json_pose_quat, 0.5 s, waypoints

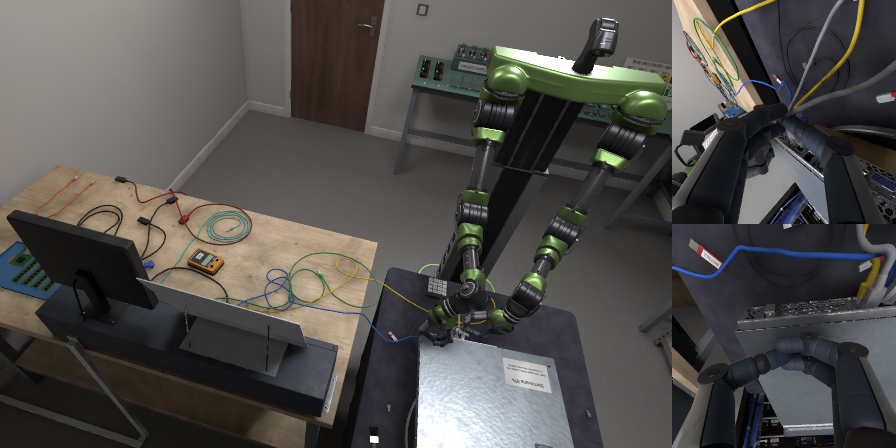R 741 -263 934, 26 3 -96, -5 100 1, 0, tips 0 -2 126, 12 1 126, -12 2 129. L 648 -153 929, 10 -80 -59, 45 56 -69, 0, tips 0 6 145, 12 -5 146, -12 -4 146. Base. Camera 1465 -524 2107, -70 -11 -70, -24 97 8
{"right": {"position": [0.741, -0.263, 0.934], "rotation": [0.132, -0.023, 0.991, 0.010], "gripper": 0.000, "thumb": [0.000, -0.002, 0.126], "index": [0.012, 0.001, 0.126], "middle": [-0.012, 0.002, 0.129]}, "left": {"position": [0.648, -0.153, 0.929], "rotation": [0.148, 0.186, 0.871, -0.429], "gripper": 0.000, "thumb": [0.000, 0.006, 0.145], "index": [0.012, -0.005, 0.146], "middle": [-0.012, -0.004, 0.146]}, "base": [0.000, 0.000, 0.000]}

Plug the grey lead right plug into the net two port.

{"right": {"position": [0.739, -0.264, 0.927], "rotation": [0.131, -0.023, 0.991, 0.010], "thumb": [0.000, 0.003, 0.124], "index": [0.012, -0.002, 0.127], "middle": [-0.012, -0.002, 0.126]}, "left": {"position": [0.651, -0.150, 0.930], "rotation": [0.135, 0.229, 0.863, -0.429], "thumb": [0.000, -0.015, 0.133], "index": [0.012, 0.012, 0.138], "middle": [-0.012, 0.013, 0.138]}, "base": [0.000, 0.000, -0.001]}
